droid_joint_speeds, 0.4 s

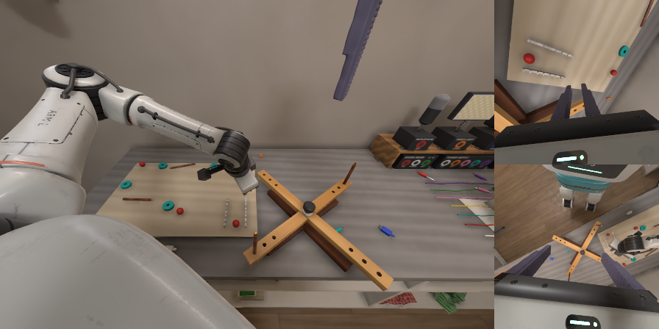R joints 149 2 -110 63 150 -105 58, 372 7 474, 0 0 -100, 0 100 0, 128. L joints 111 57 -123 128 61 -75 51, 457 291 104, 42 21 -89, 35 86 37, 24. Torso joints 351. Base. Head 36 40. Camera 139 49 529, 62 44 -64, 58 -81 0

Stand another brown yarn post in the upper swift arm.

[0.00, 0.00, 0.00, -0.02, 0.00, -0.01, -0.01, 0.00, 0.12, 0.66, -0.04, 0.08, 0.24, -0.30, -1.02, 0.81, -0.005, 0.000, 0.000, 0.000, 0.00, 0.00]
